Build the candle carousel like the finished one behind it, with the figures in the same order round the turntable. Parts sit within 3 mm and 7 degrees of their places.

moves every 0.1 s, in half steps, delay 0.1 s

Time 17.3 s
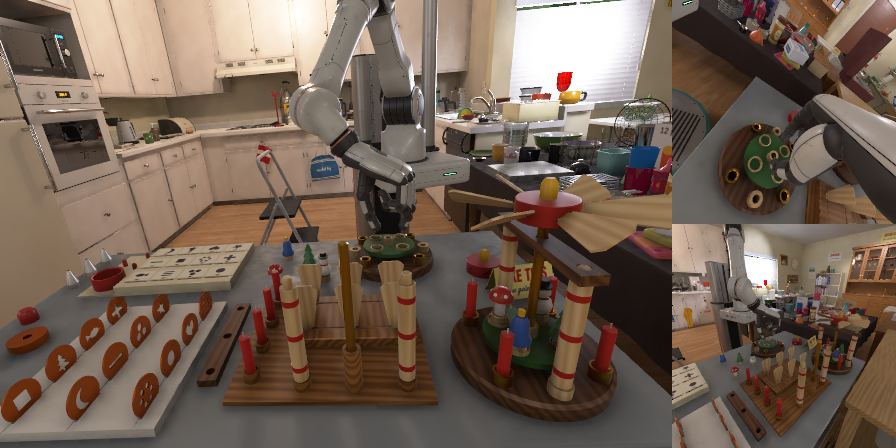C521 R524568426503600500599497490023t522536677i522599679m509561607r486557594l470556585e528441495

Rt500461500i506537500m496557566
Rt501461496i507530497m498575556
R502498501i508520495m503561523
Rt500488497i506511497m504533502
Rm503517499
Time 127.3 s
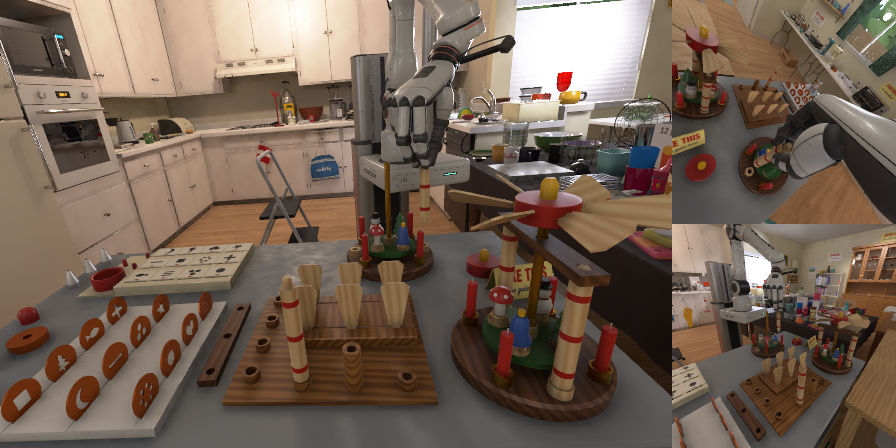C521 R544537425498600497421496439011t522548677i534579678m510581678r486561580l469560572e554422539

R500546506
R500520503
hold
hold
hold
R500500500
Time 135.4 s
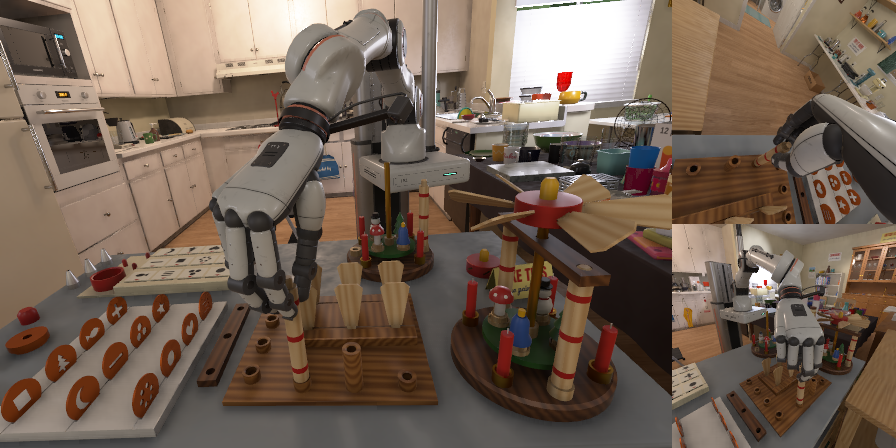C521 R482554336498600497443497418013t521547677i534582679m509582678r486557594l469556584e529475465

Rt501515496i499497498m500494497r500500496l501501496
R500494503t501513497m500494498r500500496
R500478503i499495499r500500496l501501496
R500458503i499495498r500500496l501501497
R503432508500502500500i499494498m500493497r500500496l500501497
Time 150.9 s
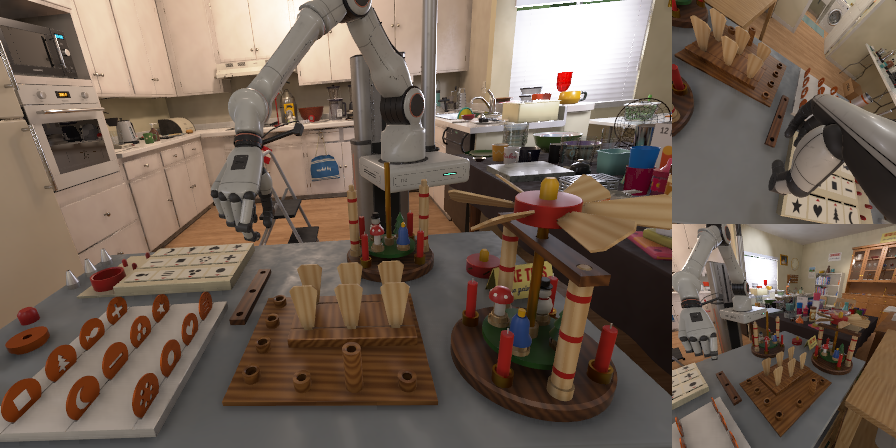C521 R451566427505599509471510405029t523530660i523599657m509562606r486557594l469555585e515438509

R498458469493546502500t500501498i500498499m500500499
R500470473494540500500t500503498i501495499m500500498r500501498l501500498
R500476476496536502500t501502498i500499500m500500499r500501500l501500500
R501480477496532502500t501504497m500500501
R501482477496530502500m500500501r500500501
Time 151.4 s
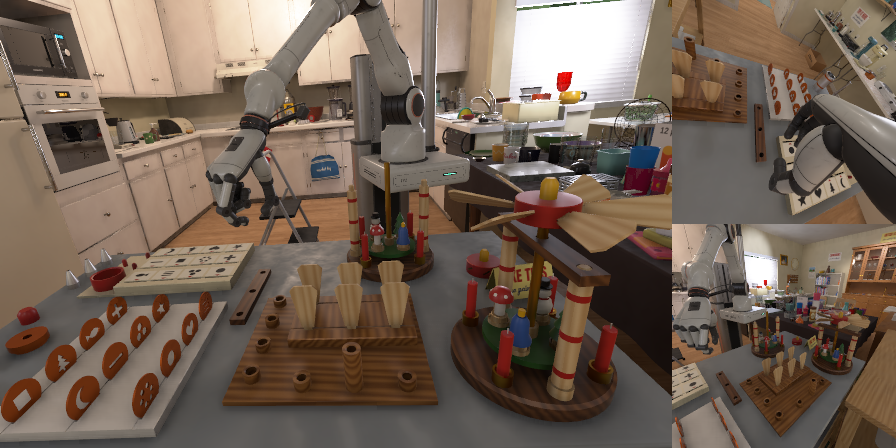C521 R450558419507600501438505422023t524534655i524596656m509562605r486557594l470555585e522435510

R500486479497526500500t500502499
R500490479497526500500
R500492479496528502500t500501500
R501494477496530502500
R501498474496532502500
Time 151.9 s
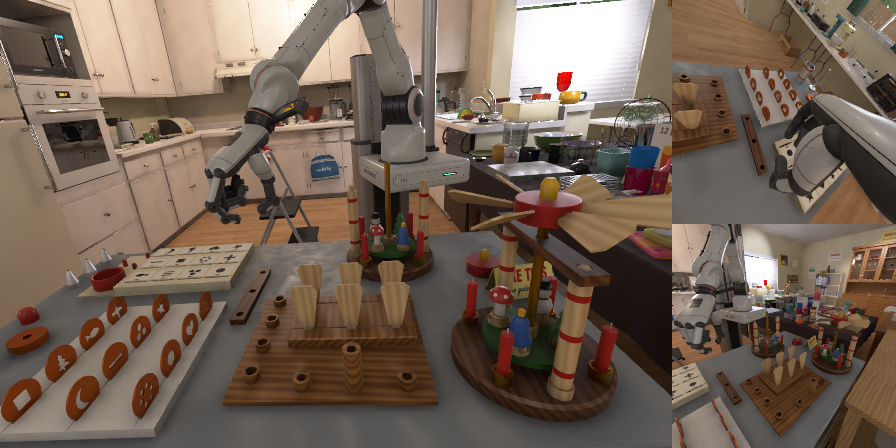C521 R450555412507600496419503441022t524536654i524597656m509562605r486557594l470555585e524435507

R500508473496534502500
R500518473496536502500
R501526474496540502500
R501538477493546502500
R500546479493550502500
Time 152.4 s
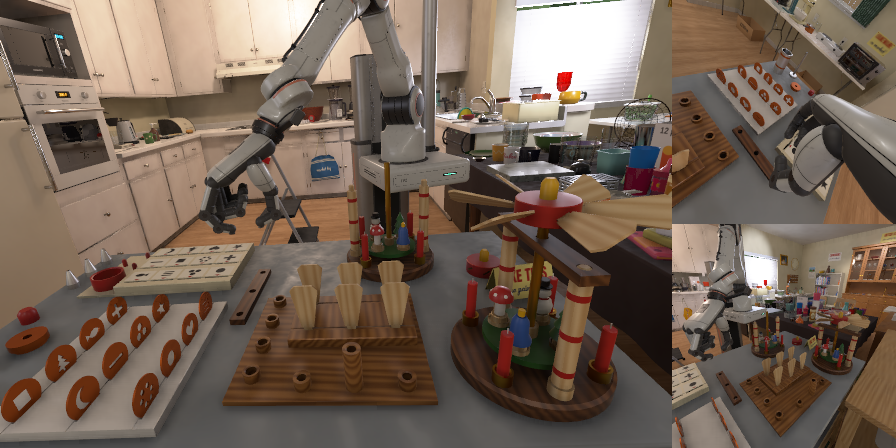C521 R450561405504599489404501474021t524537654i524597656m509562605r486557594l470555585e524440498

R502558483493550502500
R502560486494544500500
R502554491496530502500
R501538496499516502500
R502520501
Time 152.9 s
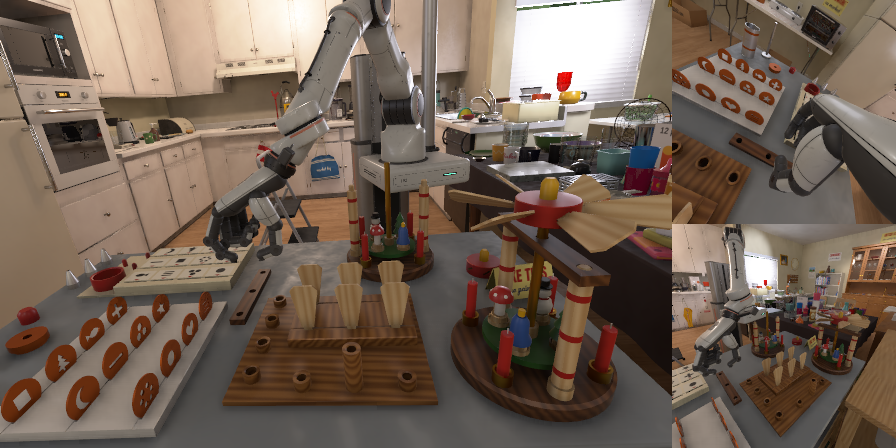C521 R449576400499599484400500507021t524537654i524597656m509562605r486557594l470555585e523450486

hold
hold
hold
R502500501
R500512500
R501526498
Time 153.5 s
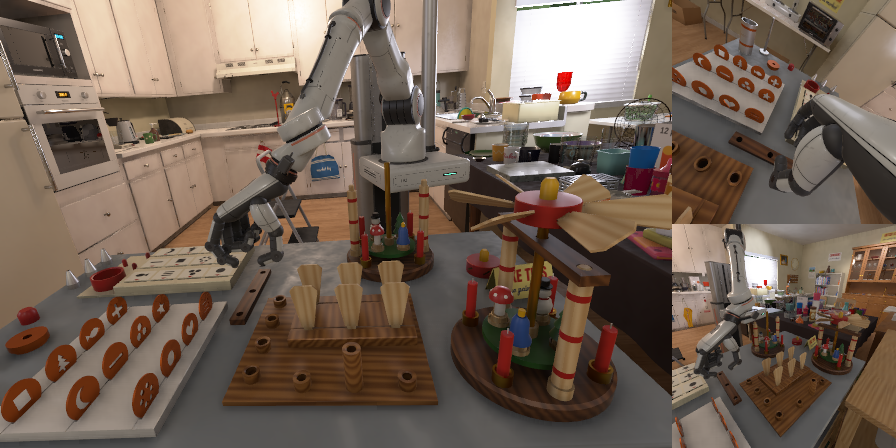C521 R449578400499599484400500507021t524537654i524597656m509562605r486557594l470555585e522451485

R501538496
R501540496
R501542496
R501540496499500502500
R501534496
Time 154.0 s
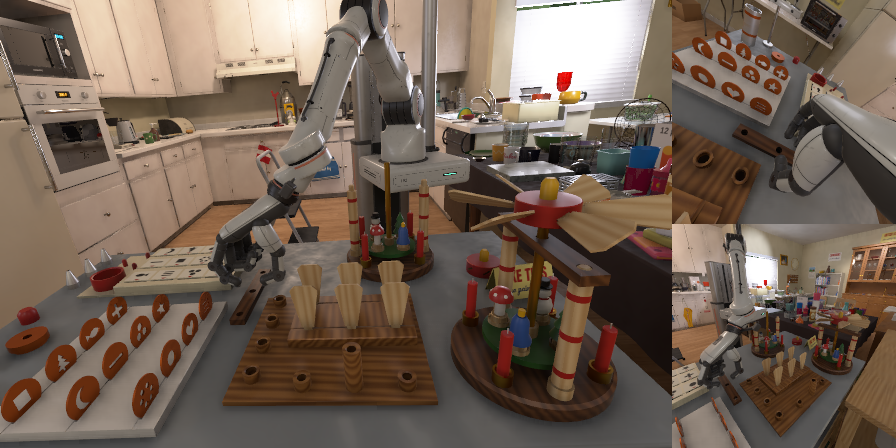C521 R449589398499599484400500507021t524537654i524597656m509562605r486557594l470555585e520458480

R501524498
R502512501
hold
R502500501
hold
Rt501502501i500498501
Rt501504501i500496501
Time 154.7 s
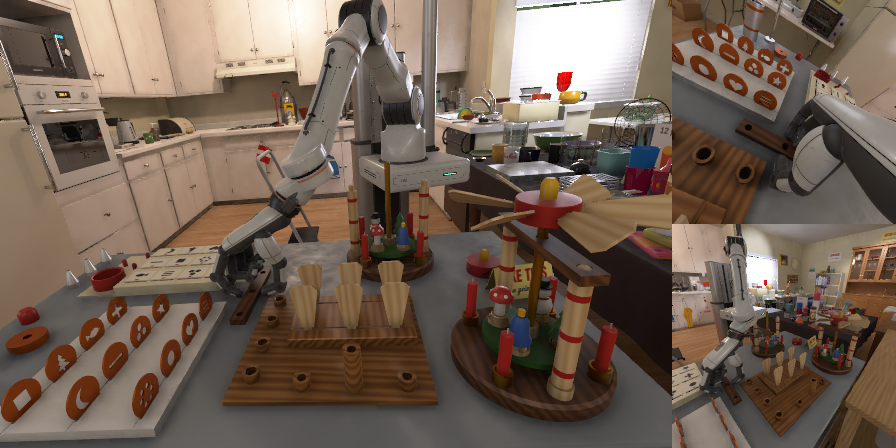C521 R449593398499599484400500507021t524537654i524596656m509562605r486557594l470555585e519460478

hold
Rt500503500i500495500
Rt500502500i501495500
Rt500502500i501495500
Rt500502500i501495500
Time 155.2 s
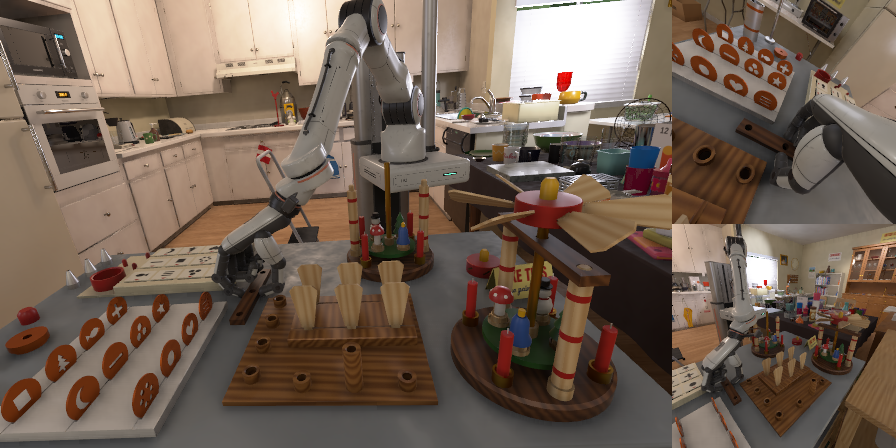C521 R449593398499599484400500507013t524542655i525590657m509562605r486557594l470555585e519460478

Rt500499500i499500500
Rt500501499i500498499m500500499r500500499l500500499
Rt500504498i500495497m500500496r500500496l500500496
Rt500507498i501493497m500499495l501500496
Rm500500495r500500496l501501496
Rt501508498i501493498m500500495r500500496l501501496
Rm500500496r500500496
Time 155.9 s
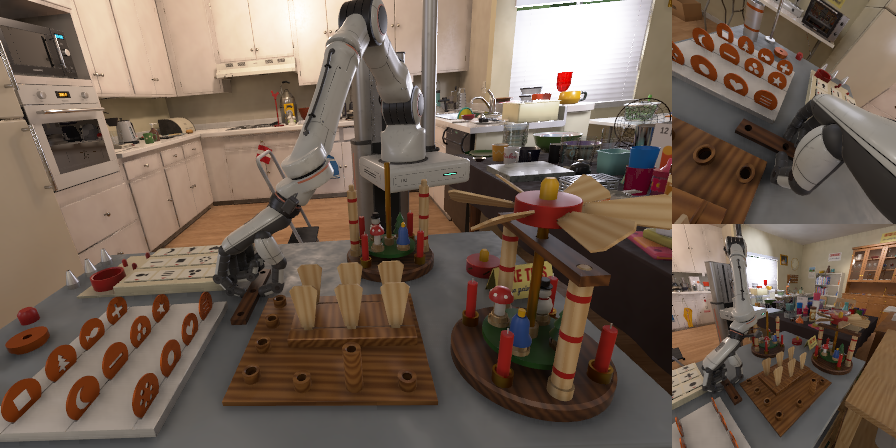C521 R449593398499599484400500507010t524543654i525587656m509562600r486557589l470556580e519460478

R500494503i501492498m500500496r500501496l500501497
R500480503500502500500m500500496r499501496l500501497
R502458501500504500500t501505499i501495498m500500496r499501496l500501497
R503428500500510500500t501504499m500500496r499501496l500501497
R506408502500520500500t500503499i500497498m500501497l500501497
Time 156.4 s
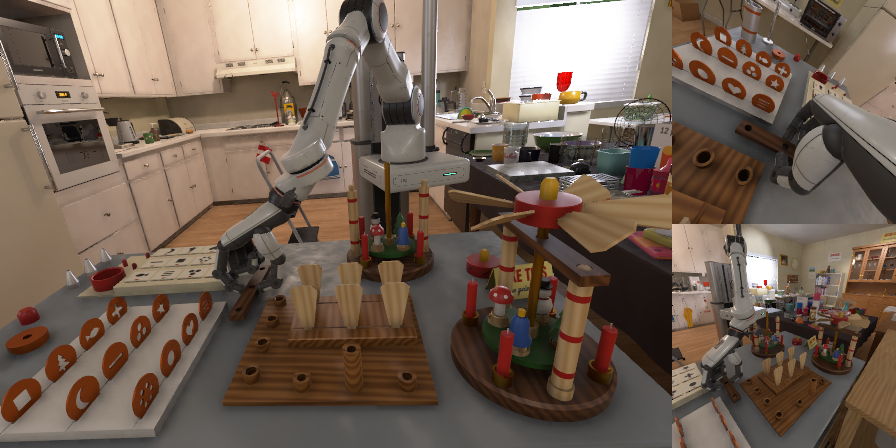C521 R449587398498599484400500510010t525543654i525587657m509562593r486558583l470558575e521456481

R510388504500530500500i501496498m500502498r500502498
R517380507500536500500t500504498i501495498
R526378510501542498500t500505498m500501499r500502499
R535380512501546498500t501506498i501494497l500501500
R548388518501548498500t501507498i501493497r499502499
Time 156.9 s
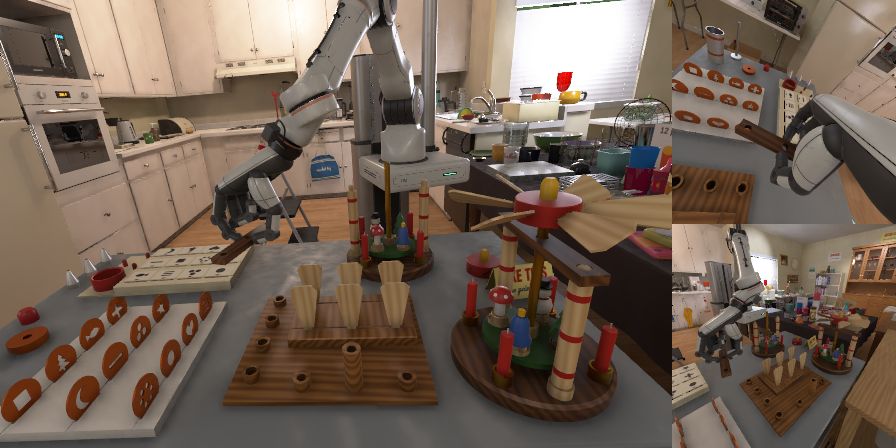C521 R453557399493598484409500541012t524543654i525587656m509564590r486560580l469559573e529447486

R562392523501552498500t501508498i501492497
R578408529503554500500m500500499
R593426534504556498500t501508497
R605450539503556497500r500500499
R610470541501554498500
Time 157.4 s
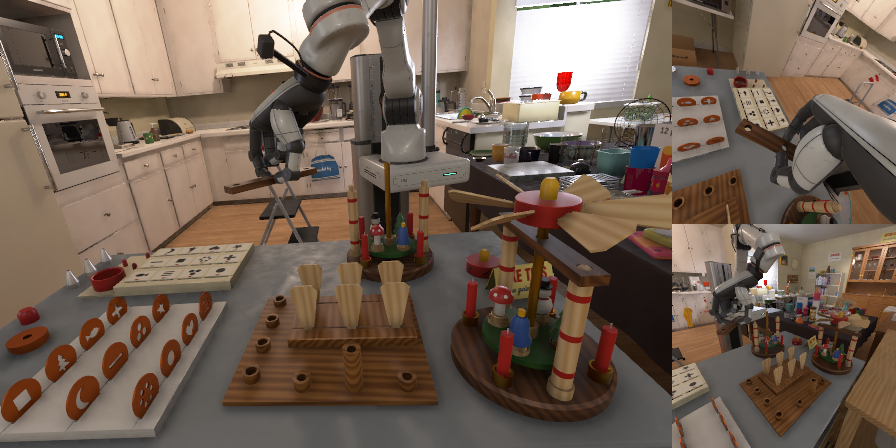C521 R473532407487598488439501580011t525543654i525587657m509564589r485561580l469560573e537444487

R613484544501552498500
R618488545503550497500
R615492545503546497500
R615496545503542497500
R608496544503536497500
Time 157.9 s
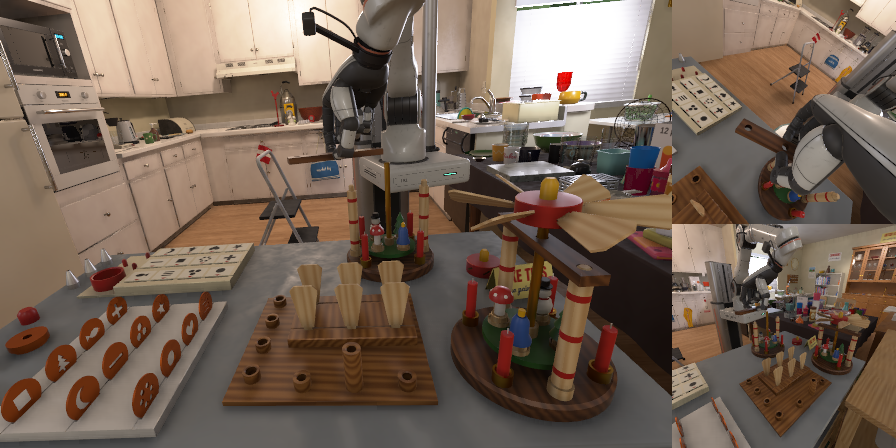C521 R504529418483598495481502598011t525543654i525587657m509564589r485561580l469560573e545441489

R592498538503528497500
R573502529503520497500
R550508522503514497500
R523516513
R506520505
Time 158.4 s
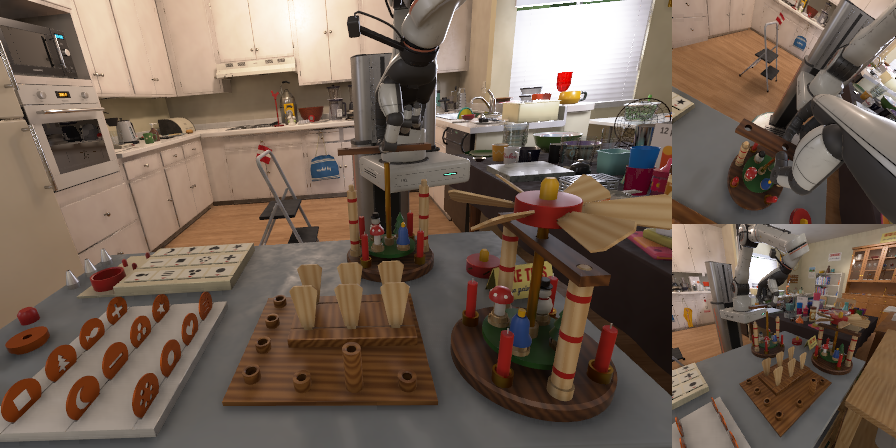C521 R524530426483599499501501600011t525543654i525587657m509564589r485561580l469560573e549438492

R500514503t500507498l501500500
R500504503t500504499i501495498
Rt500503499i501496498
Rm500500501r500500501
Rm500500502l501499501
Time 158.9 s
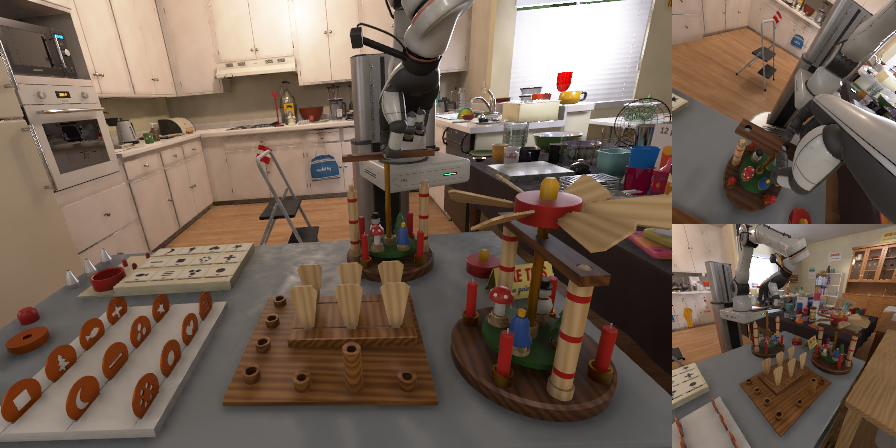C521 R524532426484599500501501600012t524542654i525587657m509564589r485561579l469560572e549439491

hold
R497498503
hold
hold
R499498502
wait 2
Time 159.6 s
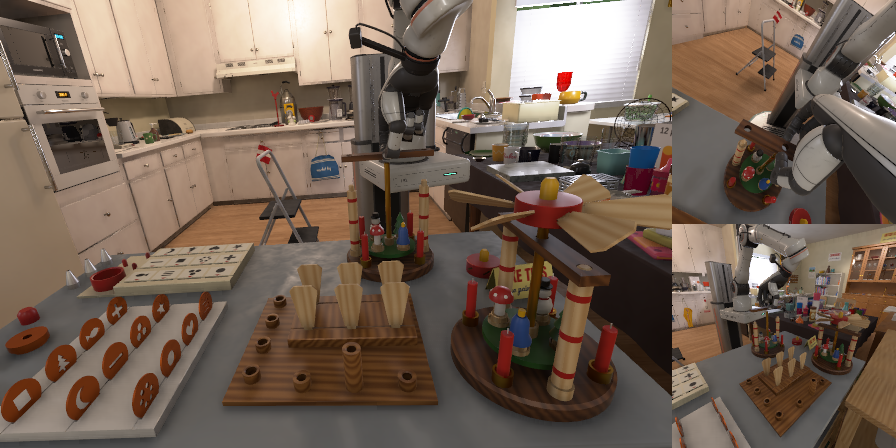C521 R524532426484599500501501600012t524542654i525587656m509564591r486561581l469559573e549439491

R500500503
R500506503502502501500
R500510506503502503500
R499510504
R500508503
R500508503
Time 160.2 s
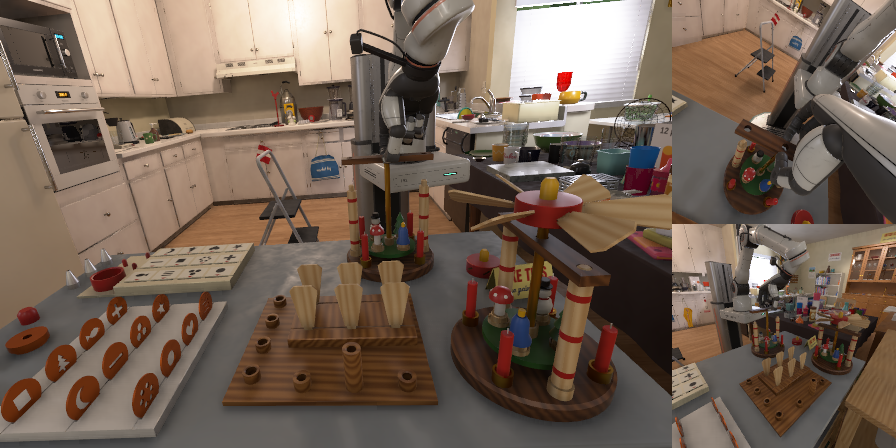C521 R524535426483598501502499600012t524542654i525587656m509564591r486561581l469559573e549440490

R500508503
R500508503
R499510502
R499510502
R500510503
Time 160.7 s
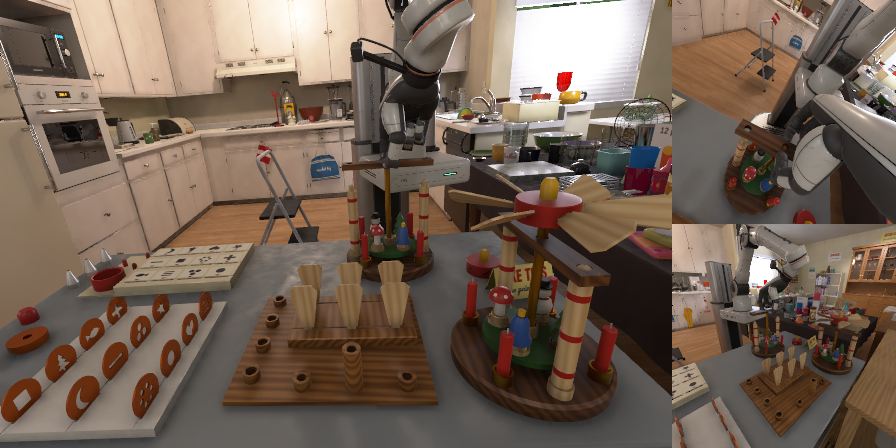C521 R524538426483598501502499600012t524542654i525587656m509564591r486561581l469559573e548441489

R500510503
R500510503
R500508503
R500508503
R500510503
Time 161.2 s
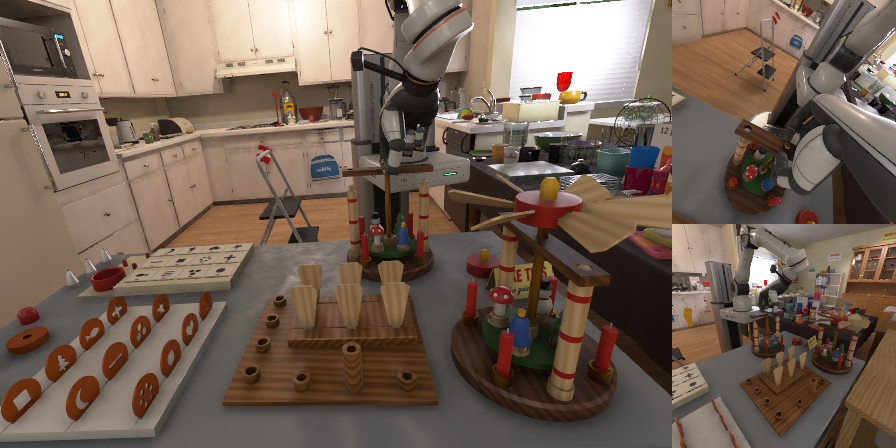C521 R524541426483598501502499600012t524542654i525587656m509564591r486561581l469559573e548441488

R500510503
R500508503
R500508503
R499508502
hold
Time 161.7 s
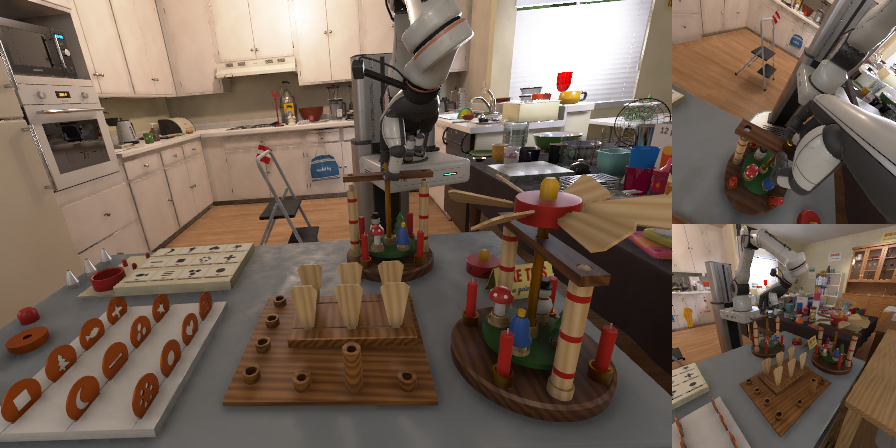C521 R524544426483598501502499600012t524542654i525587656m509564591r486561581l469559573e548442487

hold
hold
R500498503
R500500503502500501500
R500502503
R500506503
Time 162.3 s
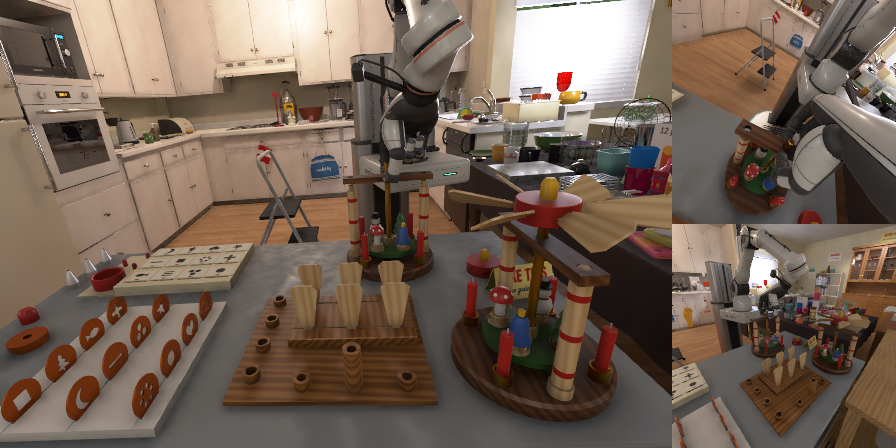C521 R524544426482598502502499600012t524542654i525587656m509564591r486561581l469559573e548442486

R500508503
R500510503
R500510503
R500510503
R500498503
